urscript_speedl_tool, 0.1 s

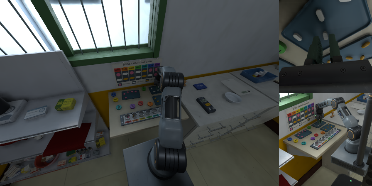R 181 606 650, 0 100 0, 97 0 -25, 18. Base. Camera 649, 0 72 69, 100 0 0

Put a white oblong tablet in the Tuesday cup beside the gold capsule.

speedl(in_tool([-0.005, 0.002, 0.062, 0.00, -0.01, 0.03]), a=5)
rq_move(207)
set_base([0.000, 0.000, 0.00])
